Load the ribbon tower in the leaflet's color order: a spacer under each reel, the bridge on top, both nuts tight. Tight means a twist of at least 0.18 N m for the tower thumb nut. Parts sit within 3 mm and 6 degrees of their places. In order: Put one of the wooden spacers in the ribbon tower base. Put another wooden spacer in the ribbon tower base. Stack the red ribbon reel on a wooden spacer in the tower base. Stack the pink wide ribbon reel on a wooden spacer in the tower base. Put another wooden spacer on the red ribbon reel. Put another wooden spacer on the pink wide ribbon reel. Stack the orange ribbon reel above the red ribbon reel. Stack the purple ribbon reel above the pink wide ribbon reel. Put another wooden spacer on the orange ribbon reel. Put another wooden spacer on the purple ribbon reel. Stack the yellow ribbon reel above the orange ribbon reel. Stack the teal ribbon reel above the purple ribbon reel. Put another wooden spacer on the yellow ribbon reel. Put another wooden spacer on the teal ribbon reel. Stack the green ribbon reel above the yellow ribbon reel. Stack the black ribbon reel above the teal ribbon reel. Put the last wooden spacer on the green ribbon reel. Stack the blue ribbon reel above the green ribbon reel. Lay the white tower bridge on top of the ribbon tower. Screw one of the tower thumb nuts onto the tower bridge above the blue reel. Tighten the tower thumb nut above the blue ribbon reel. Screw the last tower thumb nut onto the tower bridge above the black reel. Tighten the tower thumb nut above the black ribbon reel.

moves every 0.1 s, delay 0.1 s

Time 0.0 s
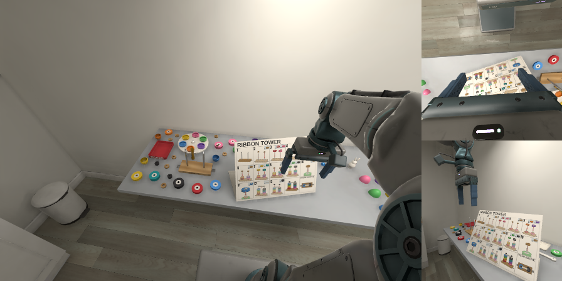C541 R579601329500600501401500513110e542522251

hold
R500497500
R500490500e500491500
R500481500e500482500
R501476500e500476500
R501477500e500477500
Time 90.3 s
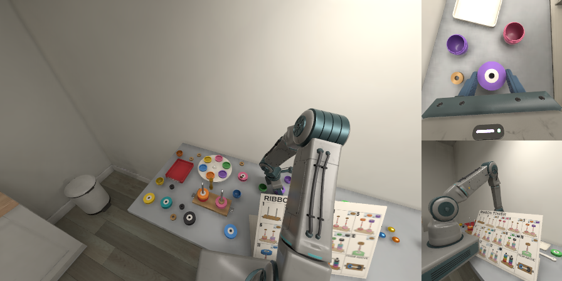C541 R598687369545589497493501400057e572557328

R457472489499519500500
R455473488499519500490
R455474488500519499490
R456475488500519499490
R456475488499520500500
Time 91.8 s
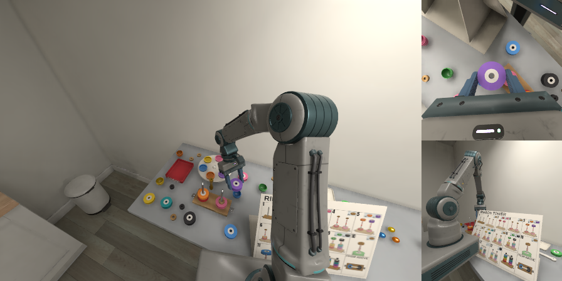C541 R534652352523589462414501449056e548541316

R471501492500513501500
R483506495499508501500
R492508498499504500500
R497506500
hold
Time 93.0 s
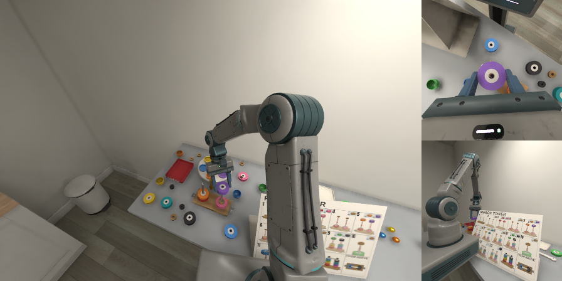C541 R518653348514589457405500470056e544542317

R500505501
R500505500
R500505499
R500505500
R500505500
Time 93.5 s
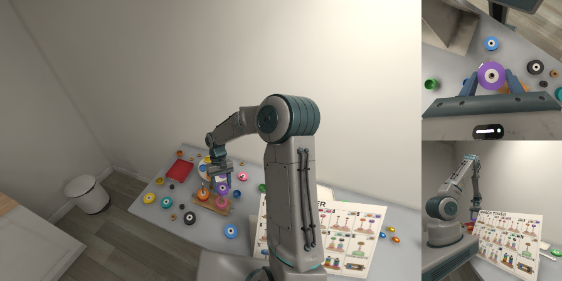C541 R519656349514589457405500470056e544544319

R500505500
R500506499
R500505500
R500504500
R501503500
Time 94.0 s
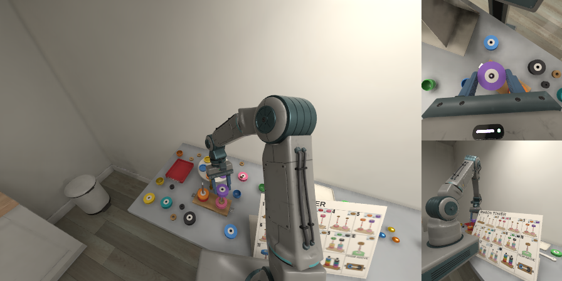C541 R518658349514589456405500470056e544545320

R501503500
R500502500
R500501500
hold
hold
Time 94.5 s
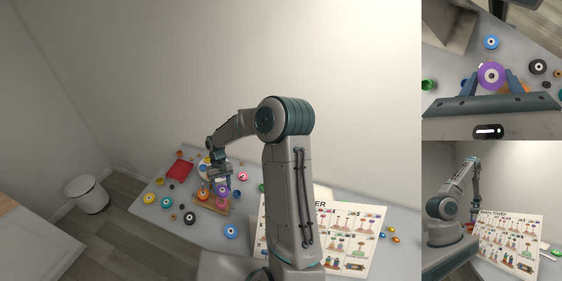C541 R518660349514589457405500470056e543546321

hold
R500508500
R500517500
R500527500500500501500
R500532500
R500533500
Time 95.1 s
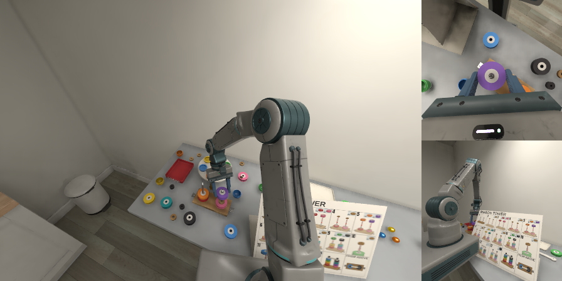C541 R519664349514589456405500470056e543549324

R500529500
R500521500
R500514500
R500507500
hold
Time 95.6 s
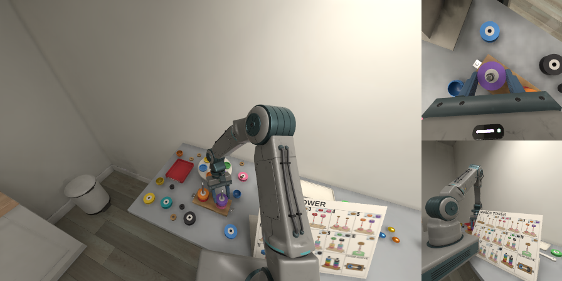C541 R519679349514589457405500470056e542556331

hold
R500500500
hold
hold
hold
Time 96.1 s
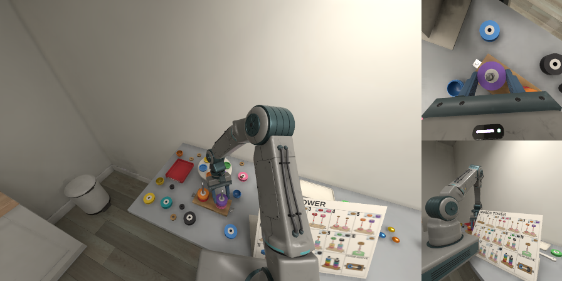C541 R519679349514589457405500470056e541556331

hold
hold
hold
hold
R500500500500500500515
R500500500500500500512
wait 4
R500498500
R500489500
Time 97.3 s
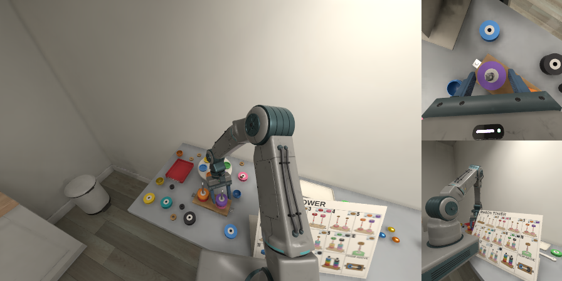C541 R518679349514589457405500470068e542556331

R500479501500501500500
R498470504500503500500
R495466509500506500500
R490469518500512500500
R486476525500517500500
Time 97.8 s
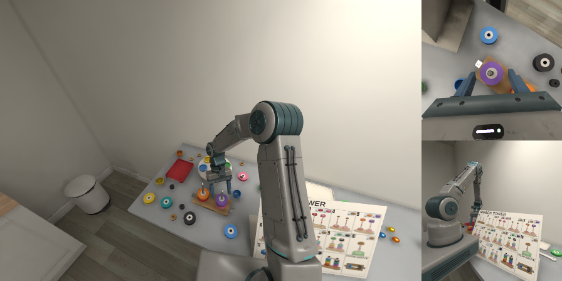C541 R518668350512589456404500474068e543551326

R483485530500519500500
R482491531500520500500
R482496531500520500500
R482499531500521500500
R482502530500521500500
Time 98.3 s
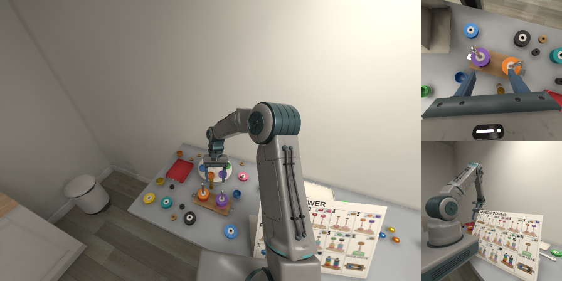C541 R510660365497589455400500506068e542554329

R482504530500521500500
R483505530500520500500
R483506531500520500500
R483507531500520500500
R482508531501520500500
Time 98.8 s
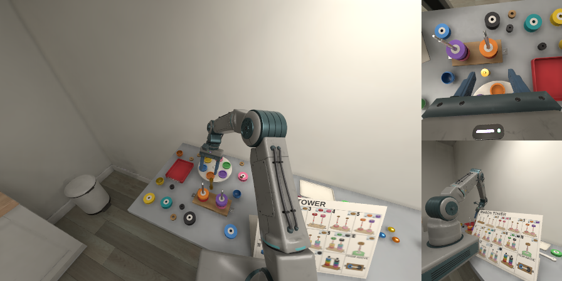C541 R501662380482589458409500541068e540563336

R482508530501520500500
R482509530501521500500
R482510530500521500500
R483511531500520500500
R483511531500520500500
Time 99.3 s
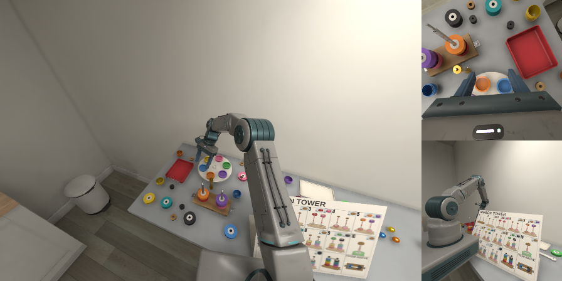C541 R492666394470589467426500568068e536573342

R483511531501521500500
R482511531501521500500
R483512531501520500500
R482514531501520500500
R482514531501520500500
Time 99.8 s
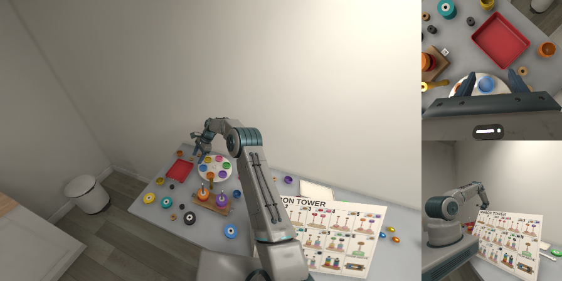C541 R483672411459589480458501591068e532584346

R483515531500521500500
R483515531500520500500
R484515529501519500500
R486514525501516500500
R491510517501511500500
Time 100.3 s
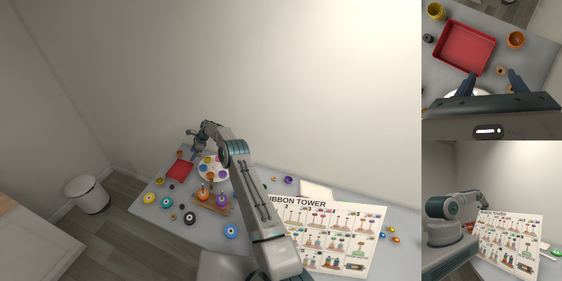C541 R474679426455589495491501600068e525600349

R495507509500506500500
R498502504
hold
hold
hold
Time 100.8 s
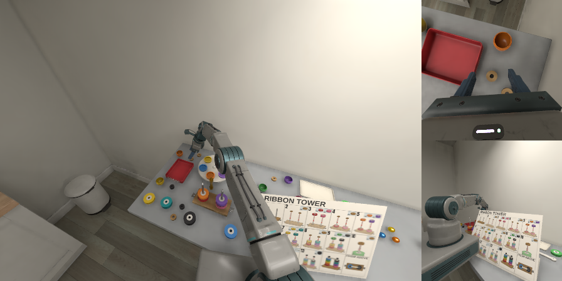C541 R471682431455589500502501600068e523608349

R500501500501500500474
R500508500
R500516499
R500521498
R500520499
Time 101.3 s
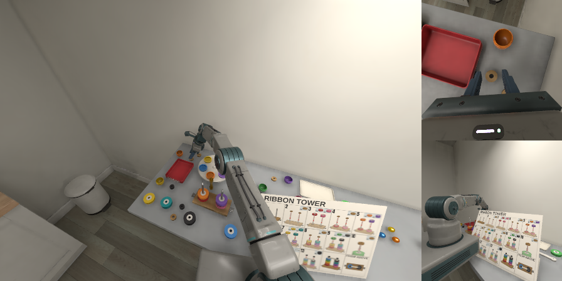C541 R471685431455589501502500600042e523609350

R500516499
R500511500
R500505500
hold
hold
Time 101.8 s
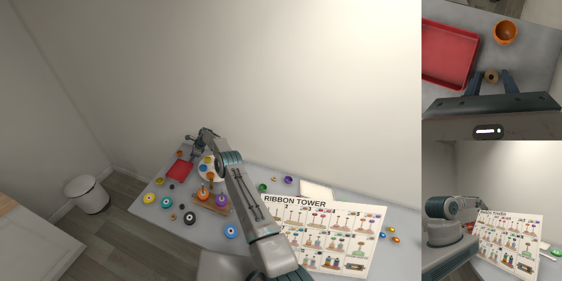C541 R471692431455589501502500600042e522614350

R500499500500500500460
R500499500500500500460
R500500500500500500463
hold
hold
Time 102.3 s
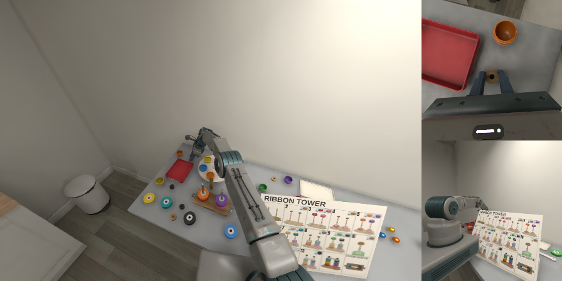C541 R471692431455589501502500600028e522614350

hold
R501498500
R501489499
R501478498
R502466491500496500500
R505460483499492500500
R509457471499487500500
